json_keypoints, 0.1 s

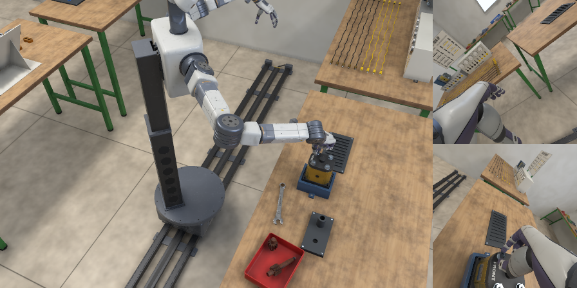R 474 -553 184, 0 0 -100, 88 48 -1, 4, tips 13 32 124, 16 59 125, 7 44 68, -10 40 60, -21 39 54. L 645 425 217, 0 0 -100, -76 65 0, 96, tips 15 10 123, 21 -103 125, 4 -104 126, -13 -104 122, -29 -103 103. Base. Camera -217 -1457 1372, 19 66 -73, 95 -30 -3
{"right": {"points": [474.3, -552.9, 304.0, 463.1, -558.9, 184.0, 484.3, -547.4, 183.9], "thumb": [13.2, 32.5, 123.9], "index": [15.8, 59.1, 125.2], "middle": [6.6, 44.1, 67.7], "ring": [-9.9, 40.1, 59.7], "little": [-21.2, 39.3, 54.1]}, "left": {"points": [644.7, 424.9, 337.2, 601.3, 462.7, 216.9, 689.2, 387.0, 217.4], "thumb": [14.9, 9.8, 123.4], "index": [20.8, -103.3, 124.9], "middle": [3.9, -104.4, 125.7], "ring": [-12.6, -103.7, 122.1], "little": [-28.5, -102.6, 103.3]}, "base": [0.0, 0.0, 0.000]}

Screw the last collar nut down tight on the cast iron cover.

{"right": {"points": [472.7, -553.8, 303.9, 463.1, -554.9, 183.9, 482.9, -552.0, 184.0], "thumb": [16.7, 45.7, 120.1], "index": [17.8, 45.1, 120.2], "middle": [6.6, 44.1, 64.6], "ring": [-9.9, 41.1, 56.7], "little": [-21.2, 40.3, 52.1]}, "left": {"points": [644.9, 424.7, 337.0, 601.5, 462.6, 216.9, 689.4, 387.0, 217.2], "thumb": [14.9, 9.9, 123.4], "index": [20.7, -103.3, 124.9], "middle": [3.9, -104.5, 125.6], "ring": [-12.5, -103.8, 122.1], "little": [-28.4, -102.7, 103.3]}}
